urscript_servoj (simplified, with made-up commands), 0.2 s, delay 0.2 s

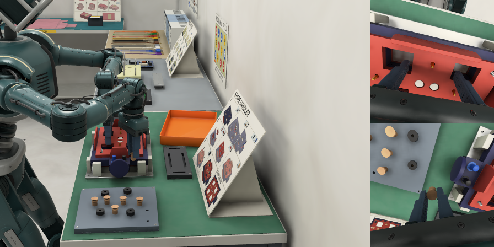R joints 83 51 -83 113 86 -93 32, 417 -204 111, 0 0 -100, -50 86 0, 19. L joints 79 26 -90 122 77 -90 95, 328 44 68, 3 -2 -100, 0 100 -2, 86. Torso joints 431. Base. Camera 427 -1732 763, 9 94 -34, 100 -9 2
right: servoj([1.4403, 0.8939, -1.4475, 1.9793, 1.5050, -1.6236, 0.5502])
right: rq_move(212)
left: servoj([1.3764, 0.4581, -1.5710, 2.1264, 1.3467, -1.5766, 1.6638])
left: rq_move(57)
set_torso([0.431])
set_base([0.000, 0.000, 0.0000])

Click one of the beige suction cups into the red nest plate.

right: servoj([1.5143, 0.6393, -1.4727, 2.0297, 1.5631, -1.6480, 0.8592])
right: rq_move(255)
left: servoj([1.4608, 0.6594, -1.4811, 2.2335, 1.4893, -1.6296, 1.5610])
set_torso([0.428])
set_base([0.000, 0.000, -0.0001])
